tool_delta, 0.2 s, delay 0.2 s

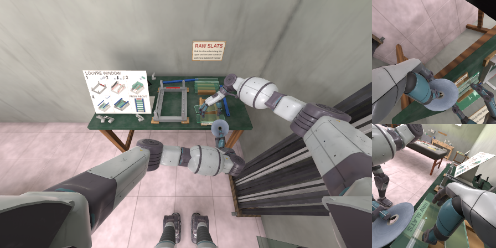R 174 678 572, 0 98 -20, -99 -2 -11, 89, tips 25 1 153, 34 111 155, 10 111 153. L 236 724 445, 6 -19 98, 12 -97 -20, 0, tips 25 -48 153, 34 -67 155, 8 -65 154. Base. Head 0 54. Camera 727, 0 81 58, 100 0 0

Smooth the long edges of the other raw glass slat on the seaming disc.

R499497526499502500496t497504501i500500500m498500502 L500500434500499502500t497472487i497513494m500510495 B500500500
